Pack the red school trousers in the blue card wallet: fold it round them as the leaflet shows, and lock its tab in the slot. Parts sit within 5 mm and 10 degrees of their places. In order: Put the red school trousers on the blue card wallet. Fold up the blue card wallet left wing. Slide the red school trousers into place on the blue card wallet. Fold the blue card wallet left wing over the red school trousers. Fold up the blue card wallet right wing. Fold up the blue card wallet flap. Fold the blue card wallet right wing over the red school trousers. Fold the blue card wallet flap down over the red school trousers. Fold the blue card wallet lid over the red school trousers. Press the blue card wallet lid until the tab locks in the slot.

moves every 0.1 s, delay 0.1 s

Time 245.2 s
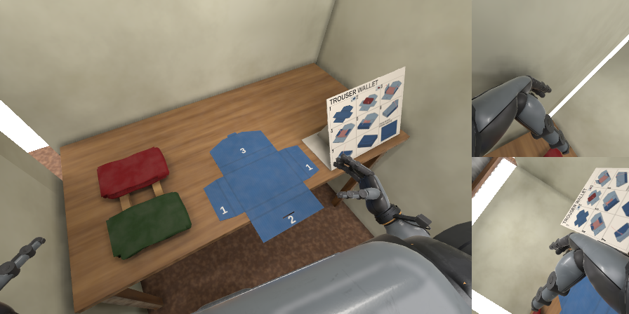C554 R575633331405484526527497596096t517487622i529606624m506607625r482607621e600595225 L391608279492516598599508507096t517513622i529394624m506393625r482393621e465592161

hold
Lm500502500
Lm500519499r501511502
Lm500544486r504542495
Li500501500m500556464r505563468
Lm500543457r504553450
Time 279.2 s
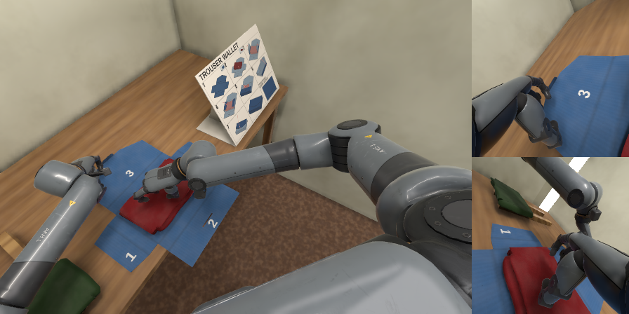C554 R441655328471596496405471487031t517513608i527578609m506544575r487540566e559585321 L390656341498600506540506409029t517485608i527423609m506456575r487459567e401605230

R499504546500525499500 L508501449504518501500
R500507549500527499500 L513506450504512501500
R502509546500525499500 L518511449503507500500
R502510540500522499500 L521514449502503500500
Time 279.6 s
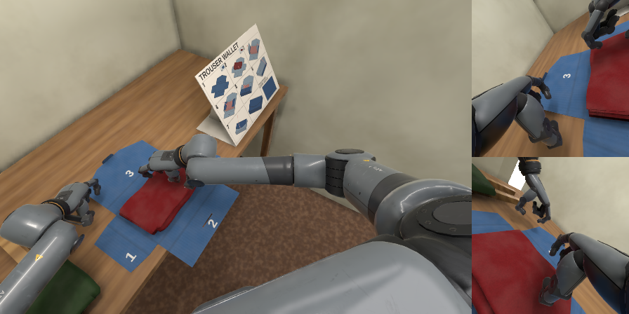C554 R440657347473596505406473521029t517515608i527578609m506544575r487540566e559596312 L394657319497599513518514403029t517485608i527423609m506456575r487459567e395598204

R502513526501515499500 L521516451502500500500
R502516511501507499500 L521517455502500500500
R501515503 L517516463
R501512500 L513516473501500500500
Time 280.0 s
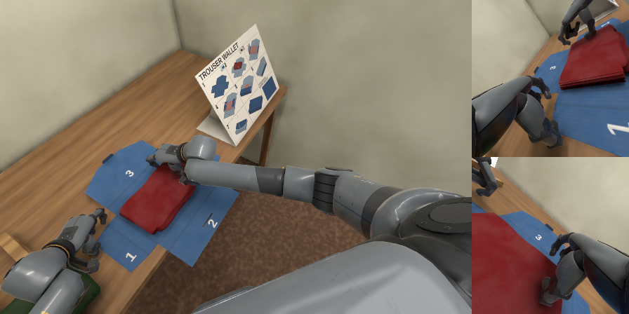C554 R441662356476597510411474537029t517515608i527578609m506544575r487540566e553603306 L403663300497599516516516403029t517485608i527423609m506456575r487459567e405597184

R501510500 L507515485
R501510500 L503515494
R501509500 L500511500
R501509500t500498501 L499507501
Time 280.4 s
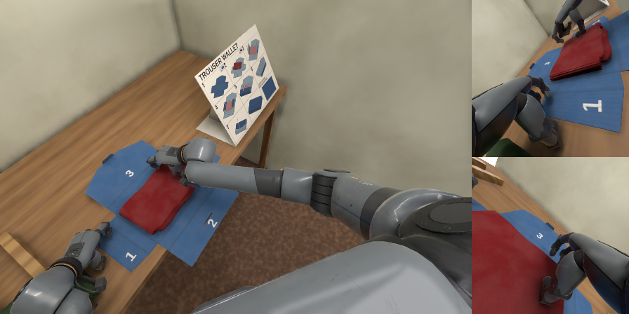C554 R441663357476597510411474537028t517516607i527578609m506544575r487540566e552604305 L406669294497598517516517403029t517485608i527423609m506456575r487459567e412598178

L499505501
hold
hold
R501509502t501496501 L500503504
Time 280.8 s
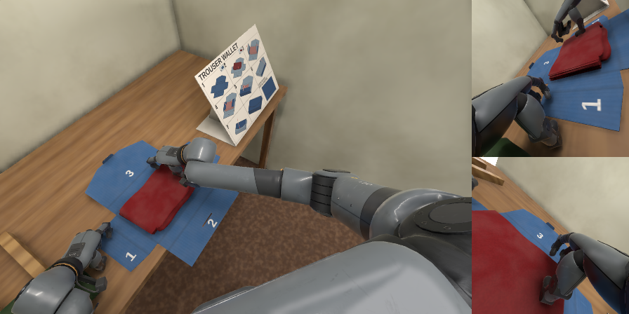C554 R441664357476597510411474537027t517517607i527578609m506544575r487540566e551604306 L405669294497599517516517403028t517484608i527423609m506456575r487459567e411599179

R502509502 L501501506
L502500508
Rt500496501 L502500508
Rt500496501 L502500506
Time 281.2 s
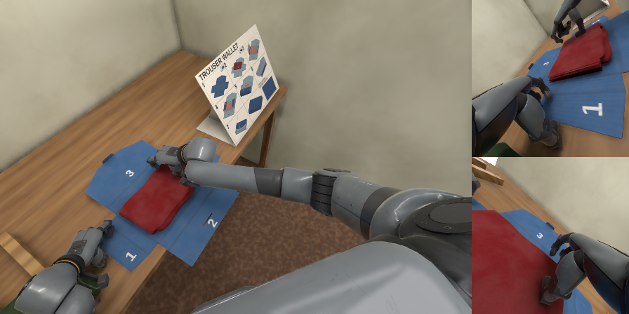C554 R441663357476597510411474537028t518516608i527578609m506544575r487540566e552604306 L406669296497599516516517403030t516486608i527423609m506456575r487459567e411600180

L502501506
Rt500495501
Lt502498499
Lt503498499
Rt500495500
R502510501 L501500504
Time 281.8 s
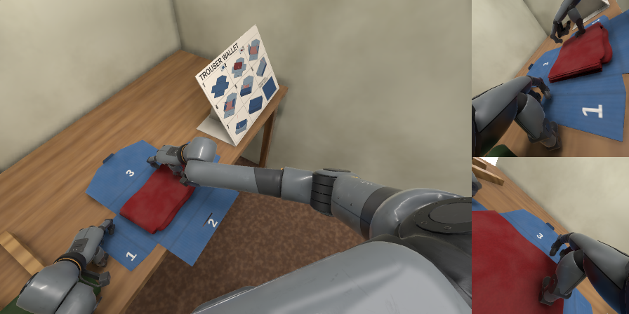C554 R441663357476597510411474537028t517516608i527578609m506544575r487540566e552604306 L407669297497599516516516403030t516486608i527423609m506456575r487459567e411600181

L500497504t504497499
Rt500494500 L500493503
L501488504
L502485505
L503484508
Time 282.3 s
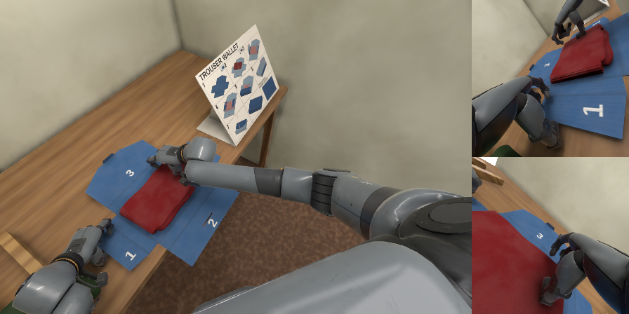C554 R441663357476597510411474537029t517515608i527578609m506544575r487540566e552604306 L407666296497599517516517403029t517485608i527423609m506456575r487459567e411599180

L505484511
L508484516t503498499e493501509
L510485519
Rt503495499 L512488522t504498499
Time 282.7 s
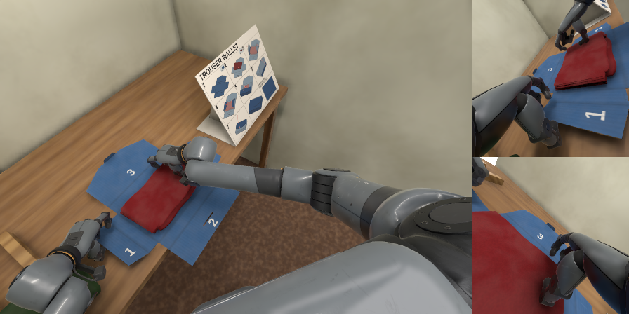C554 R441663357476597510411474537029t515515608i527578609m506544575r487540566e552604306 L408660299497599517516517403029t517485608i527423609m506456575r487459567e408598181

L512492521
L510496519
Rt503496499 L507498513t502501500
L500497501t501501500
